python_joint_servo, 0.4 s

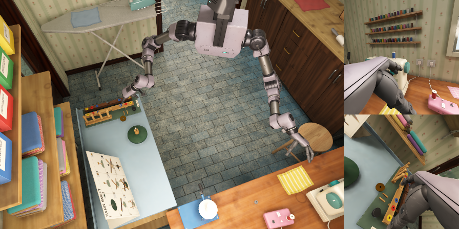R joints -26 49 113 5 -83 77, 317 -559 173, -17 -11 -98, 53 -85 0, 71, tips 15 -12 123, 26 105 124, 5 44 74, -11 40 66, -27 37 59. L joints 8 32 88 -21 -45 98, 589 559 294, 70 5 -71, -29 -89 -35, 96, tips 15 12 123, 26 -105 124, 5 -106 125, -16 -106 122, -40 -102 103. Torso joints 557. Base. Camera 1259 -15 1573, -53 -13 -84, -21 98 -1
right.servo_j([-0.448, 0.852, 1.971, 0.079, -1.444, 1.347])
right.gripper.move(0.071)
right.move_thumb(0.015, -0.012, 0.123)
right.move_index(0.026, 0.105, 0.124)
right.move_middle(0.005, 0.044, 0.074)
right.move_ring(-0.011, 0.040, 0.066)
right.move_little(-0.027, 0.037, 0.059)
left.servo_j([0.134, 0.550, 1.534, -0.363, -0.789, 1.718])
left.gripper.move(0.096)
left.move_thumb(0.015, 0.012, 0.123)
left.move_index(0.026, -0.105, 0.124)
left.move_middle(0.005, -0.106, 0.125)
left.move_ring(-0.016, -0.106, 0.122)
left.move_little(-0.040, -0.102, 0.103)
torso.move(0.557)
base.move(0.000, 0.000, 0.000)

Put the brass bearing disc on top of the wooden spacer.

right.servo_j([-0.384, 0.787, 1.888, 0.045, -1.408, 1.278])
right.gripper.move(0.062)
right.move_thumb(0.015, -0.006, 0.124)
right.move_index(0.025, 0.095, 0.125)
right.move_middle(0.005, 0.044, 0.075)
